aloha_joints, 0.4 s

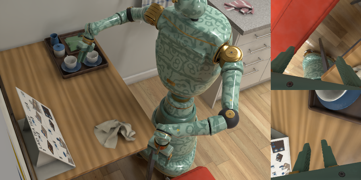R joints -30 50 34 109 84 -74 -81, 353 -535 917, 51 3 -86, -86 -7 -51, 24. L joints 75 39 -85 80 105 -96 -101, 532 247 916, 1 -1 -100, 14 -99 1, 90. Torso joints 384. Base. Camera 1281 695 2301, -52 -44 -73, -69 72 6
[1.317, 0.675, -1.477, 1.395, 1.832, -1.669, -1.766, 0.82, -0.529, 0.878, 0.597, 1.897, 1.462, -1.291, -1.406, 0.22, 0.384, 0.000, 0.000, 0.000]

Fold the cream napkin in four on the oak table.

[1.316, 0.676, -1.477, 1.392, 1.831, -1.668, -1.771, 0.82, -0.531, 0.878, 0.598, 1.903, 1.459, -1.292, -1.401, 0.22, 0.384, 0.001, 0.010, 0.026]
